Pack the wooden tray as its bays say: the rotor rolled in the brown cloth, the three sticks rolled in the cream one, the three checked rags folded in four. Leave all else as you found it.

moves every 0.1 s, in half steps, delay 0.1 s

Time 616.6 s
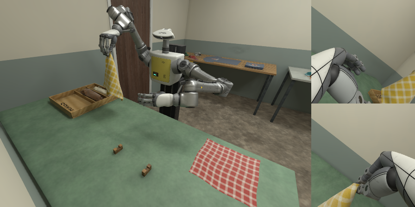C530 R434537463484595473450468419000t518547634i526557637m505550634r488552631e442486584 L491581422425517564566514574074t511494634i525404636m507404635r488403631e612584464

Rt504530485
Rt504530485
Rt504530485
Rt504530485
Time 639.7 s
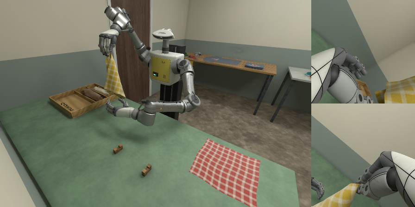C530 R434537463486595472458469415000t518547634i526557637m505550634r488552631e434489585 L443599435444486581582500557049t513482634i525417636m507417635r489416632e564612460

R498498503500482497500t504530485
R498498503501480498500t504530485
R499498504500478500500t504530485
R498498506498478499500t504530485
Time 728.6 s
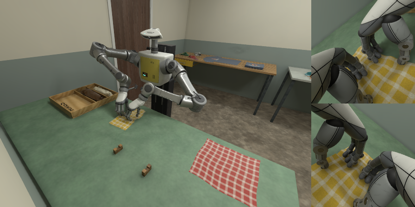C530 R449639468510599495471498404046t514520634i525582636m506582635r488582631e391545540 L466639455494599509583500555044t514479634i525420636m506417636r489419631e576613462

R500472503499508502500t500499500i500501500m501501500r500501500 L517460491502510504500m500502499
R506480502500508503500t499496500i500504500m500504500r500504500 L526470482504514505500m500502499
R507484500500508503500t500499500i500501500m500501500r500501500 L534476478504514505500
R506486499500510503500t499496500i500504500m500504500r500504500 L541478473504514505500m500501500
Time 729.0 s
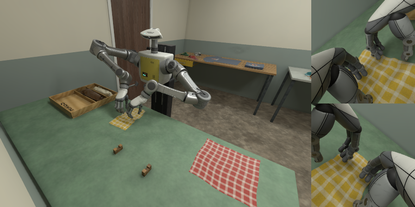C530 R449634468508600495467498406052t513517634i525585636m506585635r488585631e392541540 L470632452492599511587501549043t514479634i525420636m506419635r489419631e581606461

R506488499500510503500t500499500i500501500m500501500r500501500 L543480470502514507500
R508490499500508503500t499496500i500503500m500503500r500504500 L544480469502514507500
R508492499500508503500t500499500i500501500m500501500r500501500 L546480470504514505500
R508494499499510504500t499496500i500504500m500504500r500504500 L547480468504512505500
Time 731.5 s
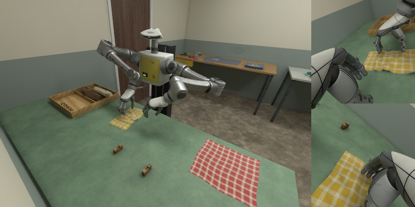C530 R457633462498600497446497416079t511503634i525599636m506599635r488600632e410541530 L499617432484596524598513514043t514479634i525420636m506420635r489419631e603586470

R502526491498488499500
R501520498
R500514503
R500512503e509506495
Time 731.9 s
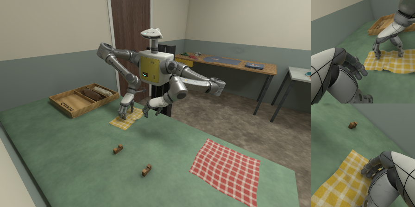C530 R457639459499600497452497412079t511503634i525599636m506599635r488600632e409545529 L499617432484596524598513515043t514479634i525420636m506420635r489419631e603586470

R499510502e509506495 Le497496498
R499508502e502508497
hold
hold
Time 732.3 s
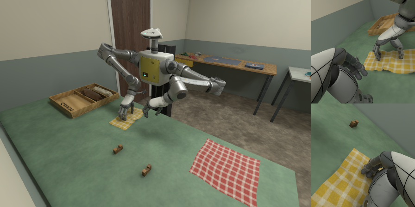C530 R457641459499600497453497412080t511503634i525599636m506599635r488600632e410546528 L499617432484596524598513514043t514479634i525420636m506420635r489419631e604585470

R500506503499500502500
hold
hold
Rt501503500i500498500m500498500r500497500
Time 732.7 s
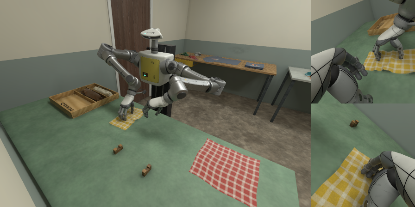C530 R457641459499600498453498412080t511502634i525599636m506599635r488600632e410546528 L499617432484596524598513514043t514479634i525420636m506420635r489419631e604585470

Rt500510500i499496500m500497500r500494500
Rt501521500i499490501m500494500
Rt502528499i499487500m500492500r500496500
Rt502529497i499486499m500491499r500496500
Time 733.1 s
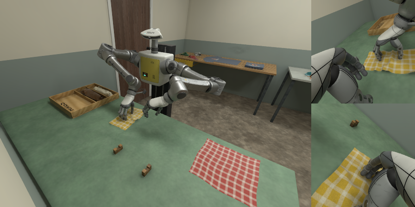C530 R458641459499600498453498412066t512511634i524591636m506594635r489594632e410546528 L499617432484596524598513515043t514479634i525420636m506420635r489419631e604585470

Rt501519497i500489498m500490499r500493500
Rt499507498i500495499m500494499r500495500
Rt497492501i501502500m500500501r500499500
R501502506t496481503i501509501m500506501r500503500
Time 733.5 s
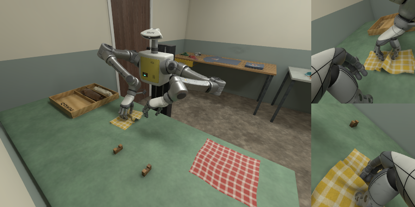C530 R457642459499600497453497412033t516533631i524580635m506584634r489588632e410546528 L499617432484596524598513515043t514479634i525420636m506420635r489419631e604585470

Rt496479503i501511501m500507501r500504500
Rt496479501
Rt497482500
Rt498485500
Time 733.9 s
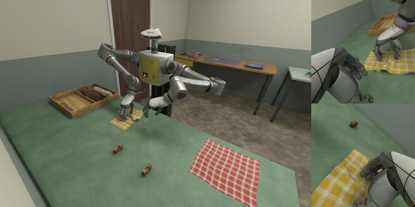C530 R457641459499600497453497412060t513515634i525591636m506591636r489592632e410546528 L499617432484596524598513515043t514479634i525420636m506420635r489419631e604585470

Rt498489500
Rt500502500i500497500m500497500r500497500
Rt501512500i499496500r500495500
Rt502525498i499490499m500495499r500495500
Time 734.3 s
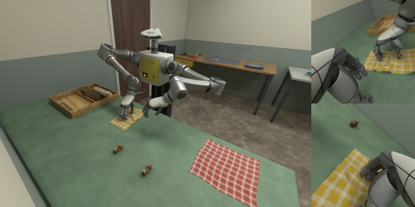C530 R458641459499600498453497412066t511507634i525590636m506590636r489590632e410546528 L499617432484596524598513515043t514479634i525420636m506420635r489419631e604585470

Rt503535494i499485498m500492498
Rt503533493i499484497m500490498r500495500
Rt498487502i501506501m500501501r500499500
Ri501512502r500501500
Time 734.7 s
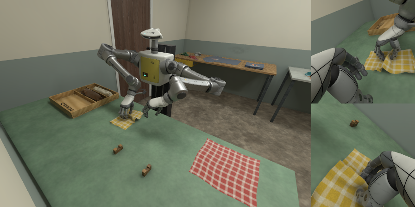C530 R457642459499600497453497412020t517541629i524574633m506580634r489584632e410546528 L499617431484596524598513515043t514479634i525420636m506420635r489419631e604585470

Rt496478503i501515502m500507502
Rt497485501i501505500m500502500
Rt498488501i500499500
Rt498489501m500499500
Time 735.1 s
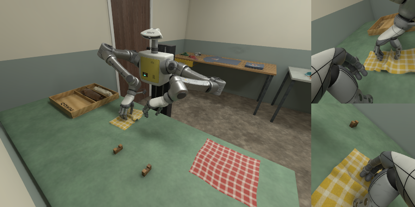C530 R457641459499600497453497412052t514519633i525588636m506587635r489586632e410546528 L499617432484596524598513515043t514479634i525420636m506420635r489419631e604585470

hold
Rt500500501i500498500m500497500r500497500
Rt500505500i500497500m500499500r500495500
Rt501516498i499492499m500496499r500495500
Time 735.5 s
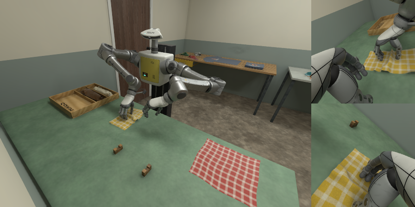C530 R458641459499600497453497412053t513516634i525585636m506585635r489584632e410546528 L499617432484596524598513515043t514479634i525420636m506420635r489419631e604585470

Rt502526495i499486498m500493499r500496500
Rt502525495i499487498m500492499r500496500
Rt499492502i501504501m500500501r500501500
Rt497484503i501508501m500501501r500501500
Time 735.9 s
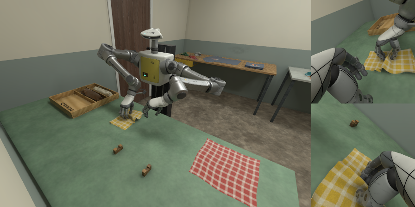C530 R457642459499600497453497412018t517540630i524571634m506578634r489579632e410546528 L499617431484596524598513515043t514479634i525420636m506420635r489419631e604585470

Rt497484503i501510502m500503502r500502500
Ri500501501m500499501r500498500
Rt499495502i500499500m500499500
Rt500502500i500496499m500498499r500495500
Rt500507499i500495499m500497499r500494500
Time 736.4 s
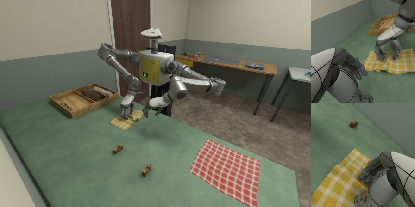C530 R457641459499600497453497412036t515527633i525580636m506579636r489579632e410546528 L499617432484596524598513515043t514479634i525420636m506420635r489419631e604585470

Rt501513498i499492499m500496499
Rt501520495i499489498m500494499
Rt501516496i499490498m500494499r500498500
Rt499505499i500495499r500496500
